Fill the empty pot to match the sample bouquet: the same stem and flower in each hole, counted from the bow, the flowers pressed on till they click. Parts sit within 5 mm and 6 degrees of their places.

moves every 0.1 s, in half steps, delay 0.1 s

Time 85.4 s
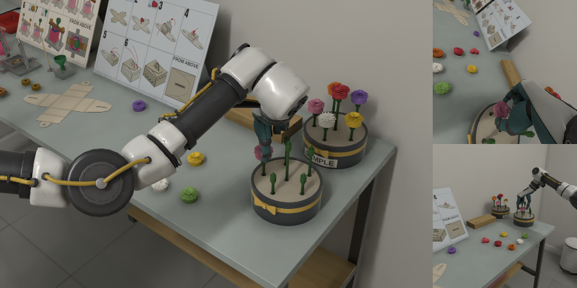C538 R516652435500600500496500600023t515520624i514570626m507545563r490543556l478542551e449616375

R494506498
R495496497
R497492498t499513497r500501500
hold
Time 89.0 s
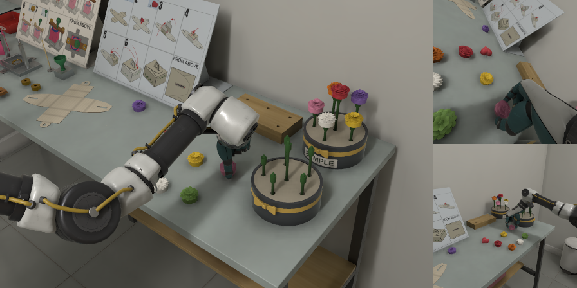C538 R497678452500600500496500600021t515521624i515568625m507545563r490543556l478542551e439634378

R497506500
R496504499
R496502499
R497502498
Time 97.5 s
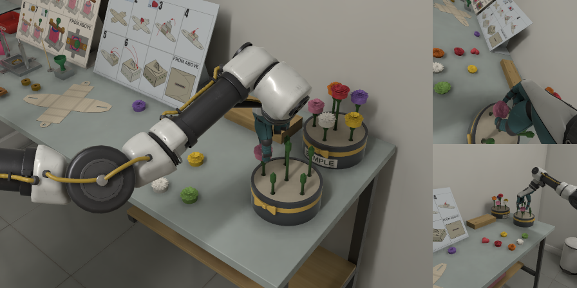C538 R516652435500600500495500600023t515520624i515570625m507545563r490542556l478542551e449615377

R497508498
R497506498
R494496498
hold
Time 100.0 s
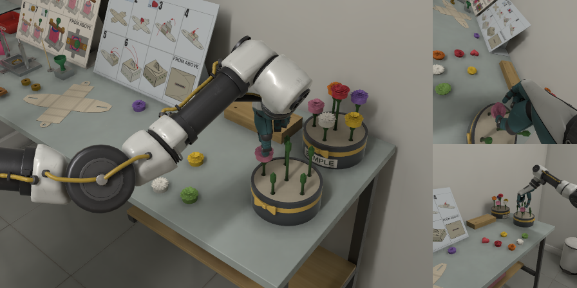C538 R516648434500600500495500600012t516527623i516565624m506543573r490540565l479539558e449614376

Rt499499501i499500501m500500501r500500501
Rt499502500
Rt500506499i500494499
Rt502519495i503481494m500500497r500500497l501501498
Rt500504499i500496499m500500499r500500499l501500500
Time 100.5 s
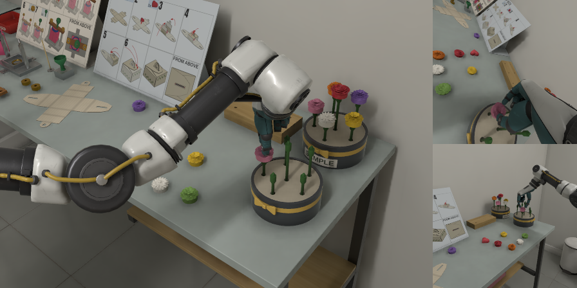C538 R516648434500600500495500600010t515528624i515564625m506543574r490540566l479539560e449614376

Rt501510497i501492497m500500498r500500498l500500498
R496498499t499490503i498512503m500500502r500500501l500500501
R496500499t499491503i498510503
Rt499490503i498510503
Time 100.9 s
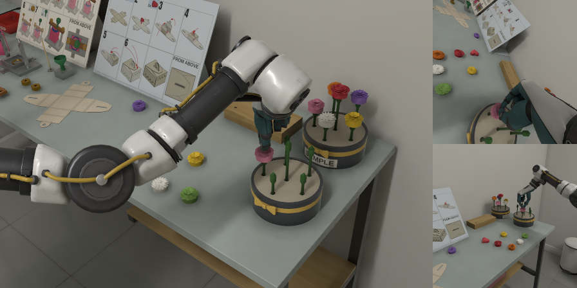C538 R516648434500600500495500600000t516537622i517556623m506543573r490540564l479539558e449614376

R495502497498502499500t499493502r500500501
R496506495t499494501i500501500
R498510496t500494501
R497512498
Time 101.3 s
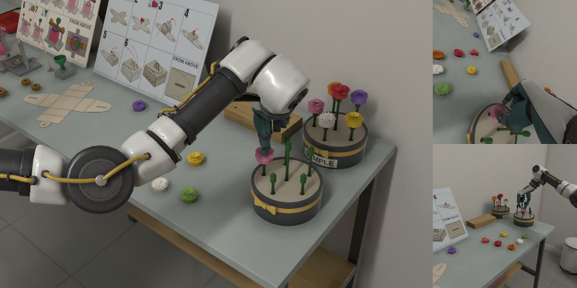C538 R516649434500600500496500600010t515530624i515565626m506543575r490540566l479539559e449615376

R496514499
R496514499t500501500
R494512501t500505499
R493512503t500507499
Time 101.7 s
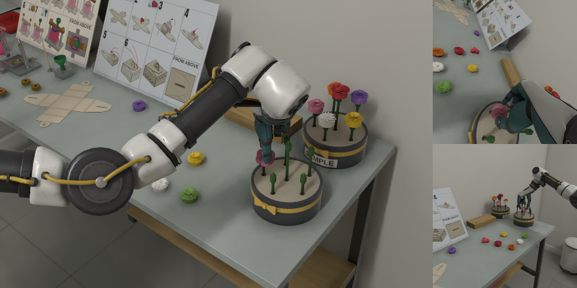C538 R516652434500600499496501600019t515521626i515565625m506543575r490540566l479539559e449615376

R493510503t501509499
R495510504t501511498
R495508504t501513498
Rt501515498
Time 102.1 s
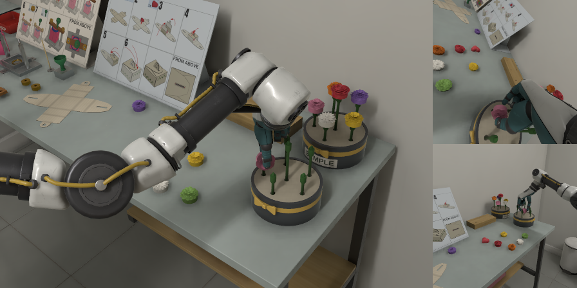C538 R516654433500600499496501600020t514520625i515565625m506543575r490540566l479539559e449616375

R494502505t502516497
Rt502516497i500499500
Rt502517497
Rt501517497
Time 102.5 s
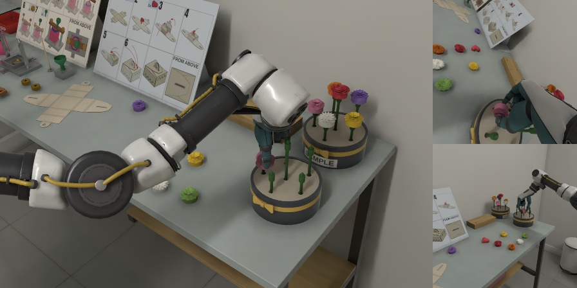C538 R516655434500600499496501600017t515523625i515567626m506543575r490540566l479539559e449617375

Rt501517496i500497499
Rt501517496i500495499
Ri501494499
Rt502516496i501493499
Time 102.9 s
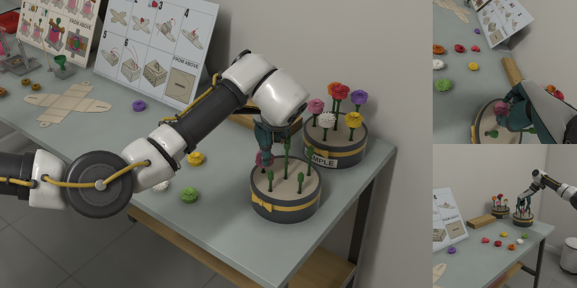C538 R516655434500600499496501600015t515527625i514569626m506543575r490540566l479539559e449617375

Ri501492499
Rt501516495i501491498
Ri501490498
Ri502488498
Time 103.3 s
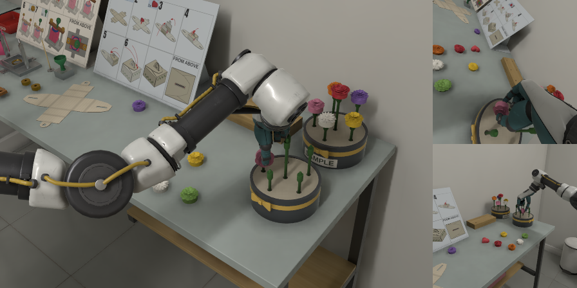C538 R516655434500600500496500600013t515528625i514570626m506543575r490540566l479539559e449616375

R494502501
Rt501515496i502486497
Ri502485496
Rt501509498i502487497
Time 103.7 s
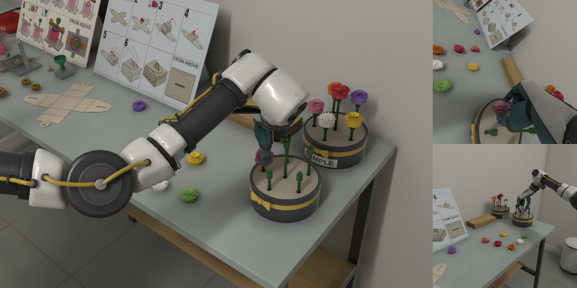C538 R516655434500600500496500600013t515529624i514570626m506543575r490540566l479539559e449616376

Rt501508498m500500498r500500499l500500499
Rt501511497i502485496m500500497r500500497l500500497
Rt501513497i502484496m500500497l501500497
Ri502485497m500500497r500500497
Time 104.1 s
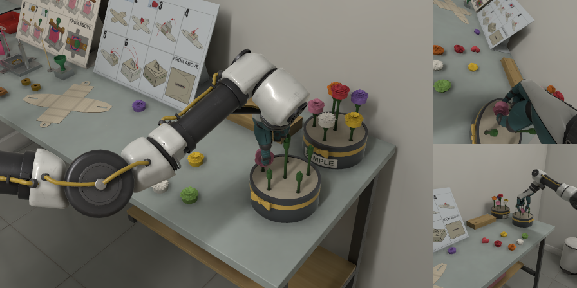C538 R516655434500600500496500600014t515527624i515568626m507544573r490540565l479539558e449617376

Ri502486497m500500497r500500497l501501498
Rm500500497r500500497l500500498
Rm500500497r500500497l500500498
Rm500500497r500500497l500500498
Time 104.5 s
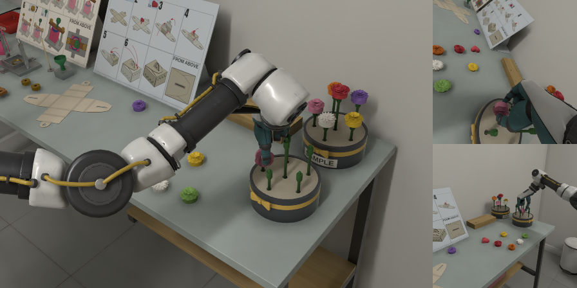C538 R516655434500600500496500600014t515527625i515568626m507544569r490540561l479540555e449616376

Rm500500497l500501498
Rm500500497r500501498l500501498
Rm500500497r500501498l500501498
Rm500501498
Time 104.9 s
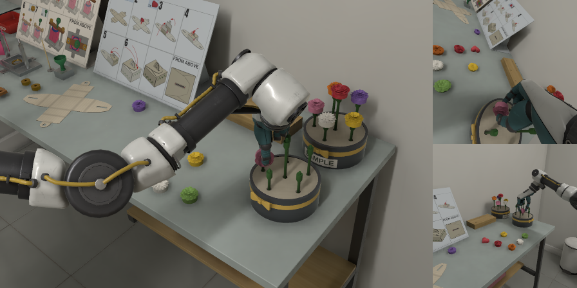C538 R516655434500600500496500600014t515527625i515568626m507544565r490540558l479540553e449616376

Rr499501499l500501499
Rm500501499
Rr500501499
Ri502487497r500502499
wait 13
Rt502514496
hold
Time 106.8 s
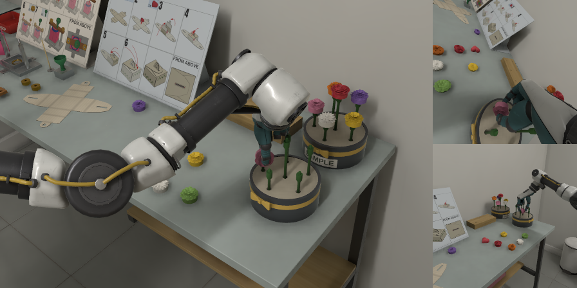C538 R516655434500600500496500600014t515527625i515568626m507545563r490543556l478542551e449616376

hold
hold
hold
hold
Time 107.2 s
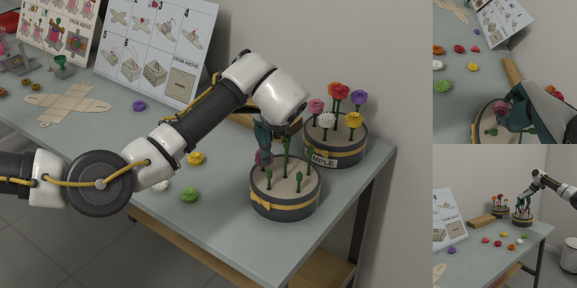C538 R516655434500600500496500600014t516527624i515568626m507545563r490543556l478542551e449616376

hold
Rt501514497
hold
hold
Rt501514496
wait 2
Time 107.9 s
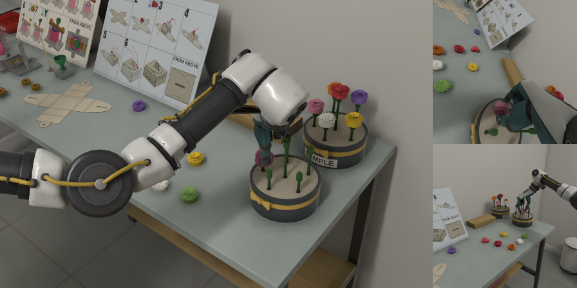C538 R516655434500600500496500600014t515527625i515568626m507545563r490543556l478542551e449616376

hold
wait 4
Rt500514496
hold
hold
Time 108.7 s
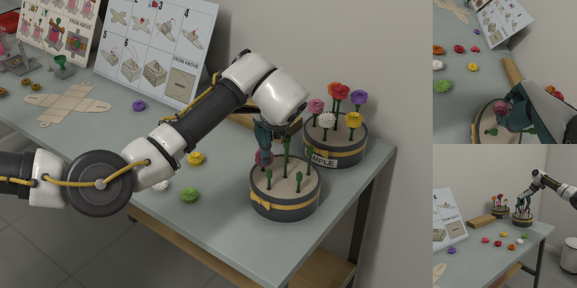C538 R516655434500600500496500600014t515528624i514568626m507545563r490543556l478542551e449616376

R495500497
Rt502514497
R496498499
R496496499
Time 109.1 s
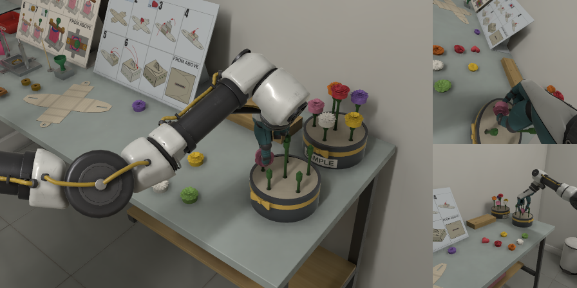C538 R516654434500600500496500600014t515528624i514568626m507545563r490543556l478542551e449616375

R494494498
R495492497t501514496
R495492497
R496490499
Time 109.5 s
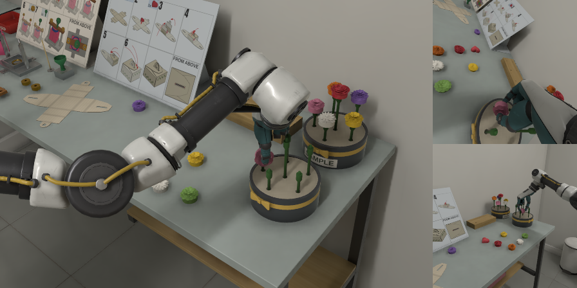C538 R516654434500600500496500600013t515528624i514568626m507545562r490543556l478542551e449616375

R494490498t501514496
R494492498
R496490499
R496488499t501510497i502489497
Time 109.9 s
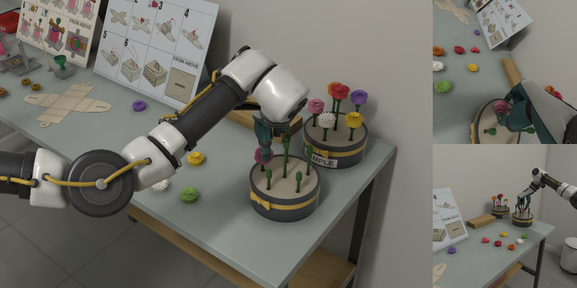C538 R516653434500600499496501600011t515530624i515567626m507545562r490543556l478542551e449616375

R496486499t501506498i501493498m500500501
R497486498501500498500t501505499i501494499m500500502r500499502l501500501
R497488498m500499503l501499502
Rt500506499r500499502
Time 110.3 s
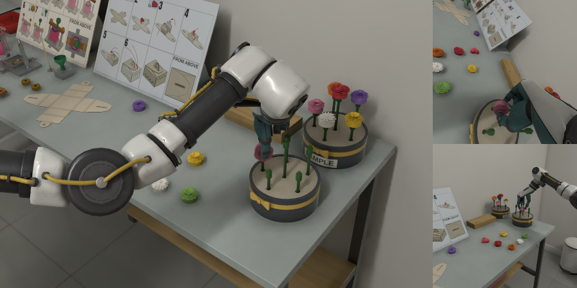C538 R516651434501600500496500600011t515529624i515566626m507545564r490542557l478542552e449616376

Rm500500502r500500502l500499502
hold
hold
R494480498
R494462498
